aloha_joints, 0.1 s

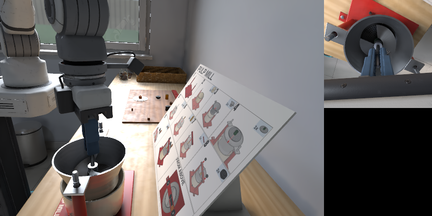R joints 50 39 93 0 48 -82, 436 -441 1007, 0 0 -100, 53 -85 0, 7. Torso joints 591. Base. Camera 541 -743 1202, 7 93 -36, 100 -5 6
[0.866, 0.674, 1.631, 0.004, 0.836, -1.426, 0.07, 0.591, 0.000, 0.000, 0.000]

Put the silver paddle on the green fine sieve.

[0.866, 0.674, 1.631, 0.004, 0.837, -1.427, 0.26, 0.591, 0.000, 0.000, 0.000]
